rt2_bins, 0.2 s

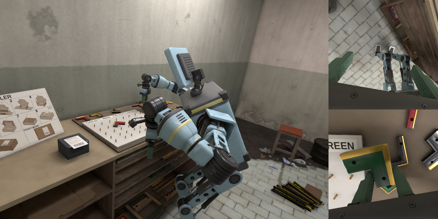R 465 -470 966, 0 0 -100, -46 -89 0, 35. L 371 382 1043, 1 -26 -97, 0 -97 26, 110. Base. Camera 367 1129 1486, -5 -94 -34, -99 1 11

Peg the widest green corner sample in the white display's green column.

0 134 150 126 127 128 158 255 128 128 128 128 128 128 0 128 128 128
